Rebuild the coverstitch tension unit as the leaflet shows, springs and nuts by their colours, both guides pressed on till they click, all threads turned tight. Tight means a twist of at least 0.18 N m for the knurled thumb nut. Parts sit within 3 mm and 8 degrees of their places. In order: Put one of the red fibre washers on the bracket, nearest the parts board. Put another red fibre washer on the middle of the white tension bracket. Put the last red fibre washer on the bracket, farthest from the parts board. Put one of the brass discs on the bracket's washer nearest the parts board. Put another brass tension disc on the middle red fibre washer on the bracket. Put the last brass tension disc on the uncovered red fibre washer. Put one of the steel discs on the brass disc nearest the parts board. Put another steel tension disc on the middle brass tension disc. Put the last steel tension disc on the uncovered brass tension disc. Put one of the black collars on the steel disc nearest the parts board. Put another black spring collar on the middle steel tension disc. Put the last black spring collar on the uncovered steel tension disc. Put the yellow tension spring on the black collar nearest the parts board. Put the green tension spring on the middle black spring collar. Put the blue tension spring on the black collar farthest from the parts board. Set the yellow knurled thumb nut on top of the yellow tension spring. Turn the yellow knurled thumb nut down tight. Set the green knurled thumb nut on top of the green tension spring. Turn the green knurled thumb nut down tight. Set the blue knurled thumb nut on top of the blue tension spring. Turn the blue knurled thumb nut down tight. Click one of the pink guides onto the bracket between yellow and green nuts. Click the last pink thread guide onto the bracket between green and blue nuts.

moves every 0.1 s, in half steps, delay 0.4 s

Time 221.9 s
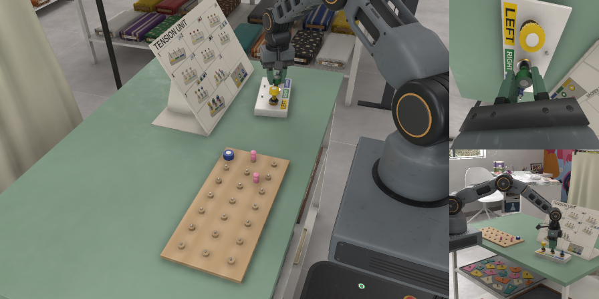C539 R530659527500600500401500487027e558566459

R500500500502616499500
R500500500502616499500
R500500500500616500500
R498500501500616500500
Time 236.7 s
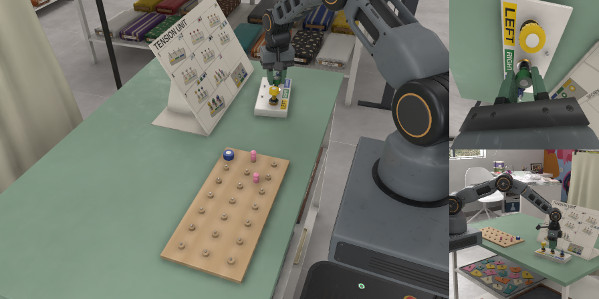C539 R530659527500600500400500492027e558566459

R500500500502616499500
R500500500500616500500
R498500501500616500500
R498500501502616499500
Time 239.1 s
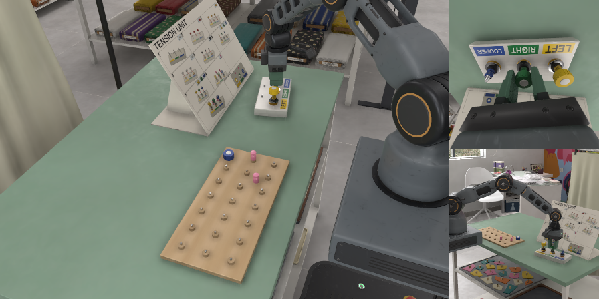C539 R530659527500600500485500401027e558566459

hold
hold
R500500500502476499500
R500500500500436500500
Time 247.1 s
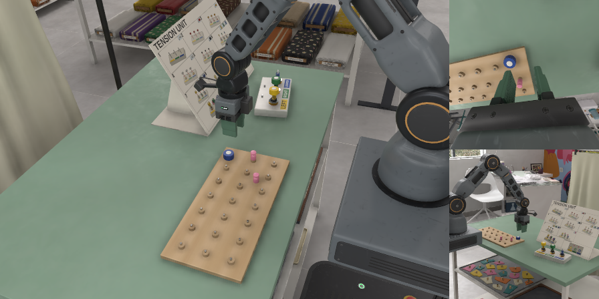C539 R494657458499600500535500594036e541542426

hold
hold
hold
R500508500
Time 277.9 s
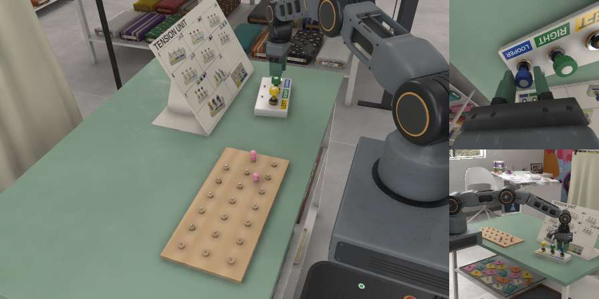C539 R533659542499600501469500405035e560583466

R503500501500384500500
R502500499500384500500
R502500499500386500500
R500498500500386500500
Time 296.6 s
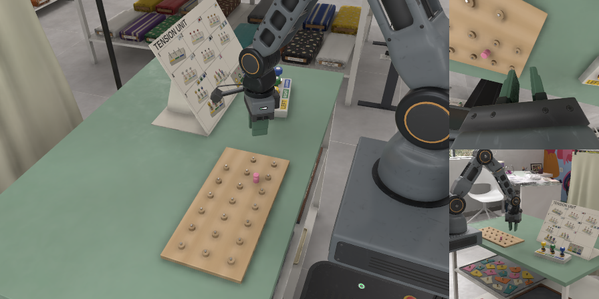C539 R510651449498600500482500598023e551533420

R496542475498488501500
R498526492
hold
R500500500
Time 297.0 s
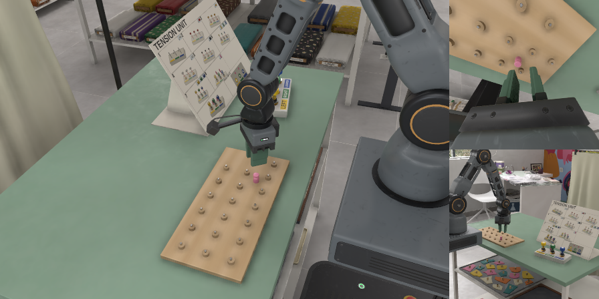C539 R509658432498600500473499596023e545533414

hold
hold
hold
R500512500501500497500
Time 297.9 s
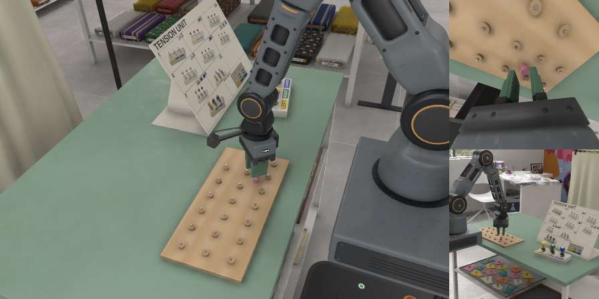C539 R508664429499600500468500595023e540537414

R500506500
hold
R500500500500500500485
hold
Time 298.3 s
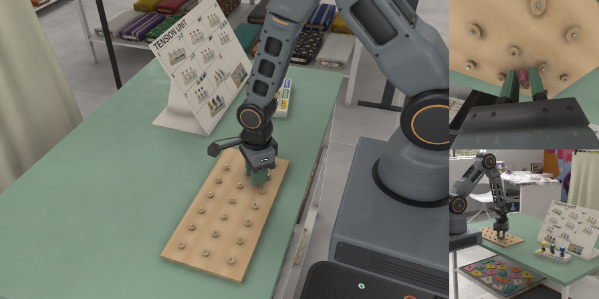C539 R508670429499600500468500595023e536541416

R500500500
hold
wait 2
R500496500
R500476504500502500500
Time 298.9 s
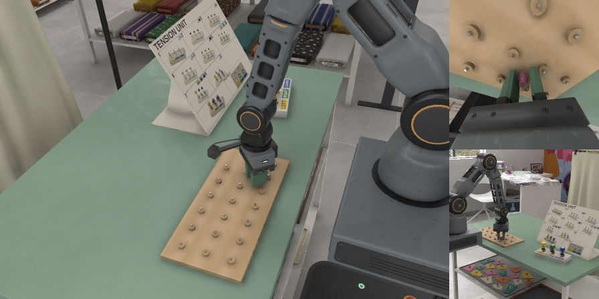C539 R508672429499600500468500595018e535542417

R502454513500506500500
R506440539500510500500
R510438569500514500500
R512448595500514500500
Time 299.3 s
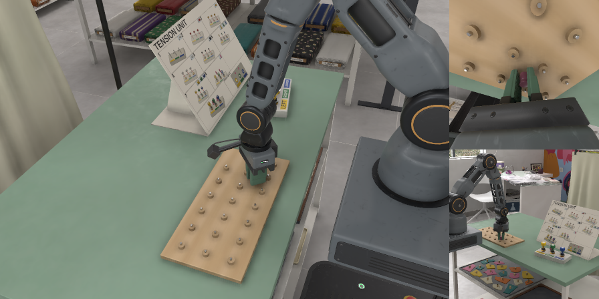C539 R508671429499600500468500595014e535542417

R513460606500514500500
R514472607501514497500
R513478610502514499500
R514482612502514499500
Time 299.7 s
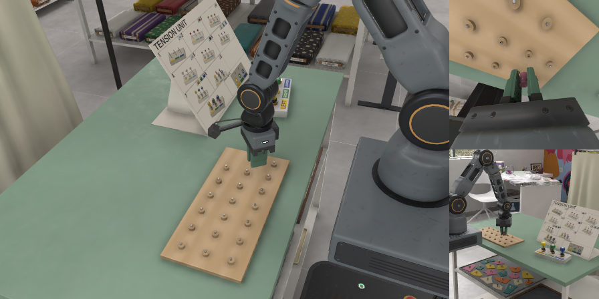C539 R509660437499600500474500597014e544535417

R515486614500514500500
R515488614500514500500
R515492614502514499500
R515494614502514499500
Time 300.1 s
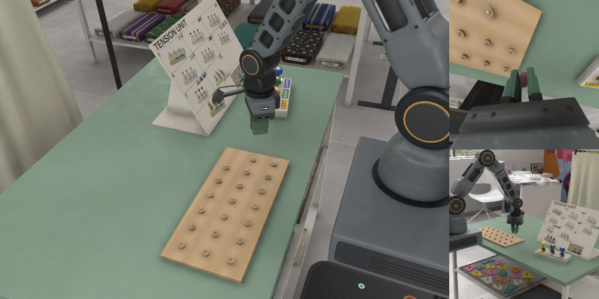C539 R512653459499600500484500599014e550535425

R515496614502514499500
R515498614501516502500
R515500614501514502500
R515502614502514499500
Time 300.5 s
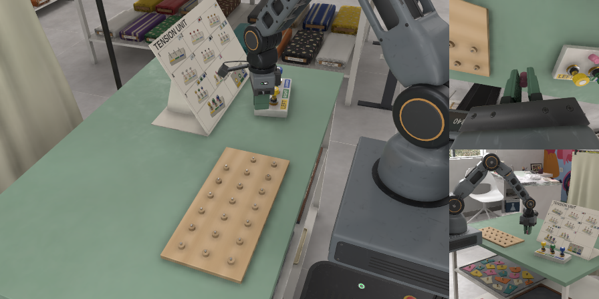C539 R515650482499600500494500600014e552540435

R513504614502514499500
R513508614502514499500
R512516608503514501500
R510540582503514501500
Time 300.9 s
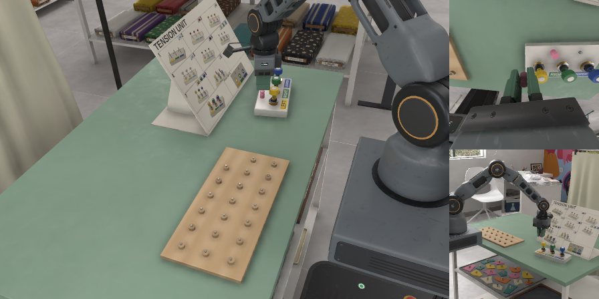C539 R518650506498600500504501600014e554550447

R506562553501514502500
R502566526
R497554508
R497528499502500499500
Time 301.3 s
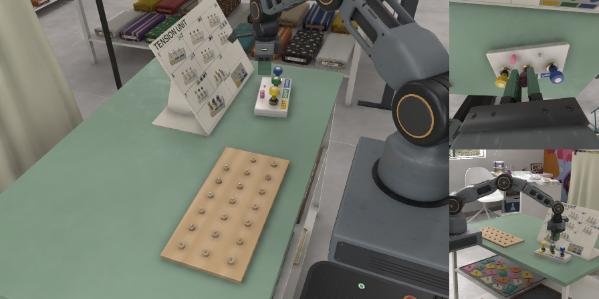C539 R521651530499600500514500599014e554568459

R499510498
hold
hold
R499504498
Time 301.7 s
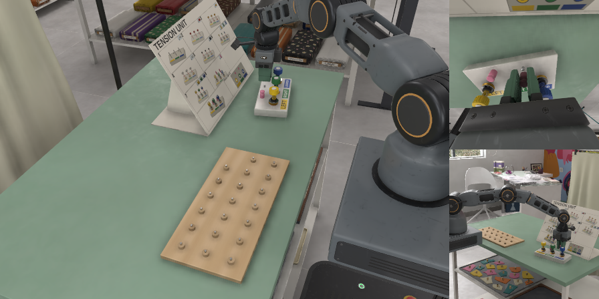C539 R522663537498600500520500598014e554583464

R499508498
R499510498
R500510500
R500510500
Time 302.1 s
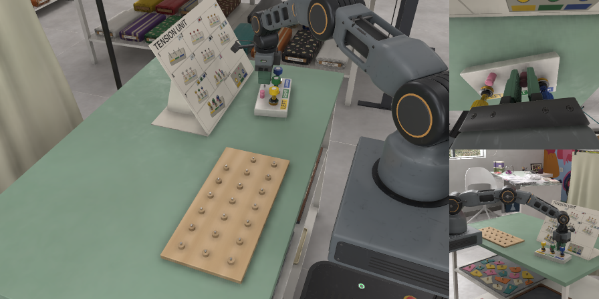C539 R522664537499600501520500598014e554584464

R500510500
hold
hold
R500506500
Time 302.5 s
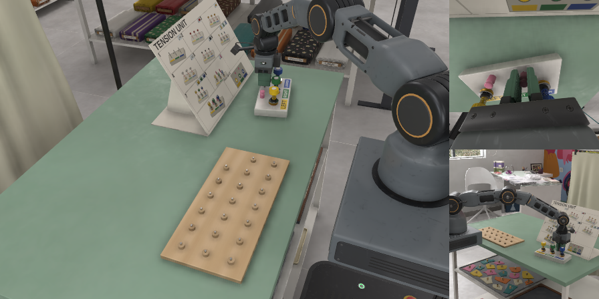C539 R522666536499600501520500598014e554584464

R500500500
R500496500
R500492500
hold
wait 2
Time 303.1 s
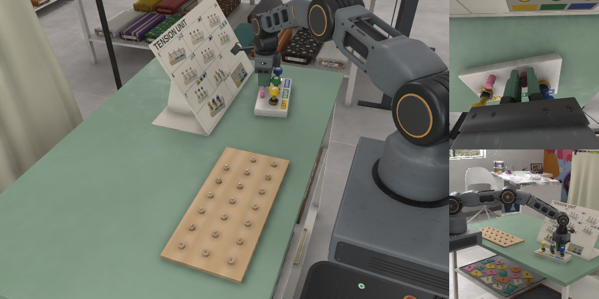C539 R522666536499600501520500598014e554584464

hold
R500500500497500499500
R500502500
R500508500500500500500
R500508500
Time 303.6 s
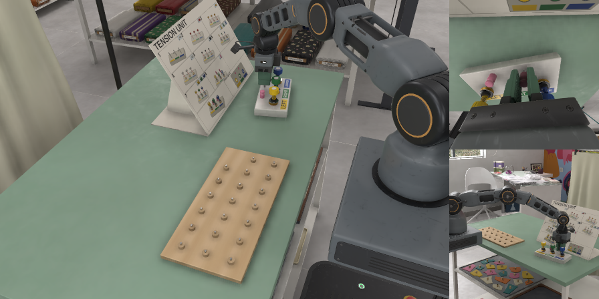C539 R522665536499600501520500598014e554584464

R500508500
hold
R500502500
hold
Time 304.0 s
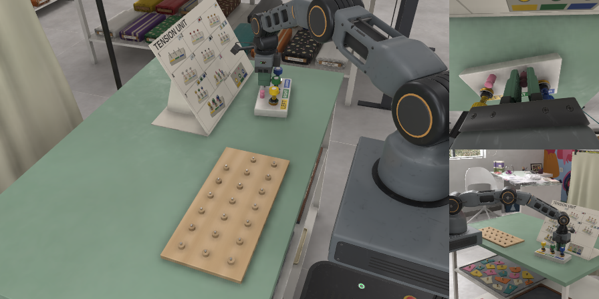C539 R522666536499600500520500598014e554585464

hold
R500506500
R500512500
R500516500
R500516500
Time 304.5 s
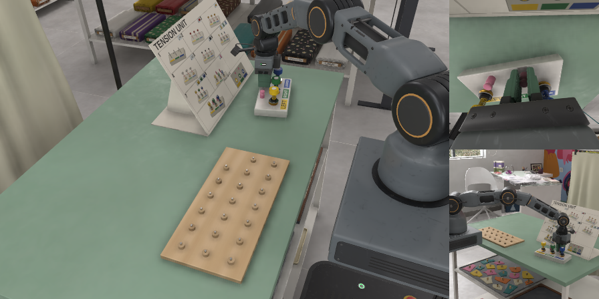C539 R522667536499600500520500598014e554585464

R500518500
R500516500
R500510500
R500502500
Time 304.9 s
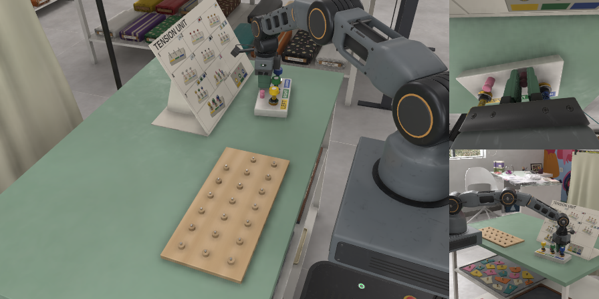C539 R522668536499600500520500598014e554586464

R500498500
R500496500
hold
hold
hold
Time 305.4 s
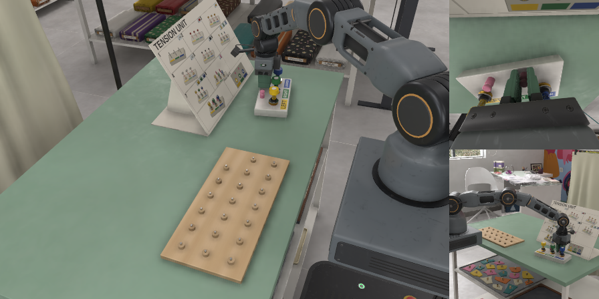C539 R522668536499600500520500598014e554586464

R500504500
R500510500
R500516500
R500520500
R500522500
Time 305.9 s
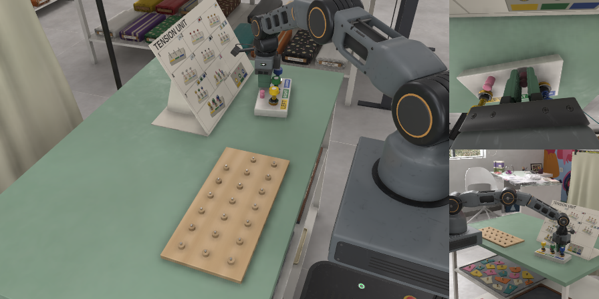C539 R522667536499600500520500598014e554586464

R500520500
R498510501
R498500501
R498496501
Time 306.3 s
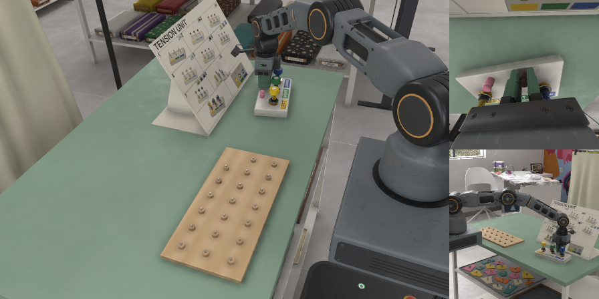C539 R522668536499600500520500598014e554587464

R498494501
hold
hold
hold
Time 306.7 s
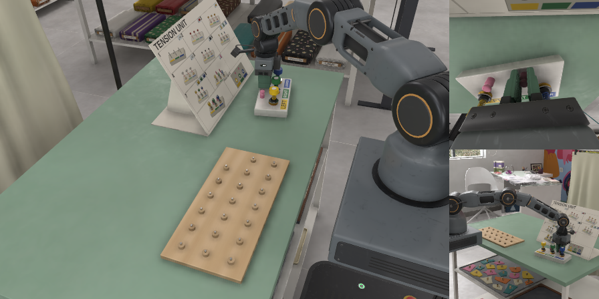C539 R522668536499600500520500598014e554586464

R498498501500500500516
hold
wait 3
R502500499
R502496499
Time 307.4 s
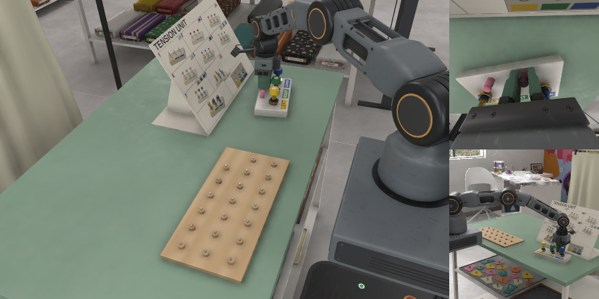C539 R522668536499600500521500598017e554586464

R500474500
R500450500500500500520
R500426500
R504414498
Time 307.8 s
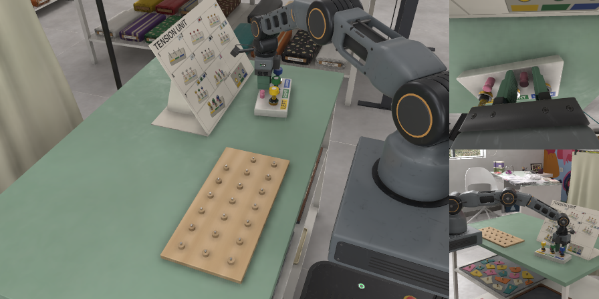C539 R522668536499600500520500598030e554586464

R507408492
R512410485500498500500
R523426470
R531448460
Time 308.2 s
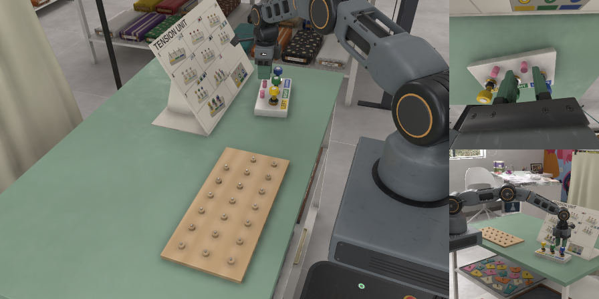C539 R522656536499600500520500598035e554580463

R531474460500500500500
R525492470
R516502483
hold
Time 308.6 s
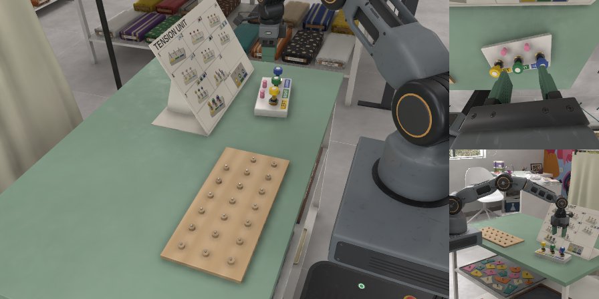C539 R525639532499600500520500598050e557565459

hold
hold
hold
hold
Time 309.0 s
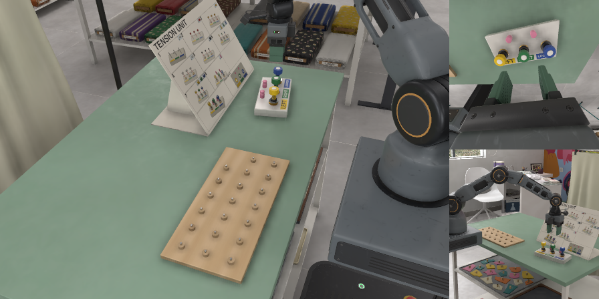C539 R530637527499600501520499598050e560555454

hold
hold
hold
hold
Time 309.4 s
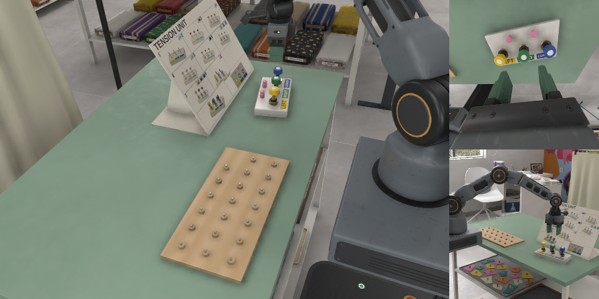C539 R530637527499600501520500598050e560555454

hold
hold
hold
hold
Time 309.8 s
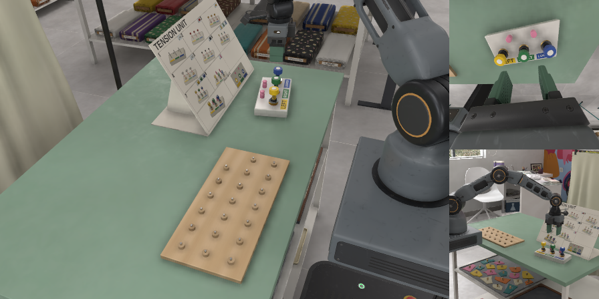C539 R530638527499600501520500598050e560555454

done
